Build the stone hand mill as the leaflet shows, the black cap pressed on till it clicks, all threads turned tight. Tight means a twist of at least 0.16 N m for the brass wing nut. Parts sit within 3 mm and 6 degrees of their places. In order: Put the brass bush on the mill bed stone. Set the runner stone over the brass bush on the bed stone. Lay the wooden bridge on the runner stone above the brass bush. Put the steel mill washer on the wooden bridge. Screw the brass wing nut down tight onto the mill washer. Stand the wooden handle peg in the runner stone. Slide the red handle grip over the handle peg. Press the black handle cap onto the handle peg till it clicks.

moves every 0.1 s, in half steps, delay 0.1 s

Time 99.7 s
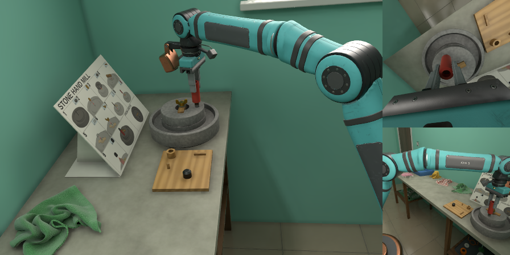C531 R489646557500600500458500409027

R501540497
hold
hold
hold
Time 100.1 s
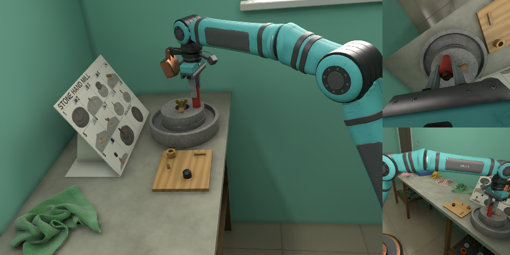C531 R489649557500600500458500409027

hold
R499506498
R499500498499500498515
hold
R501496497
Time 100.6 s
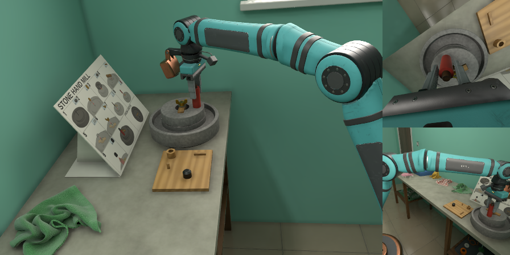C531 R488651557500600500458500409042

hold
hold
hold
hold
R501474497
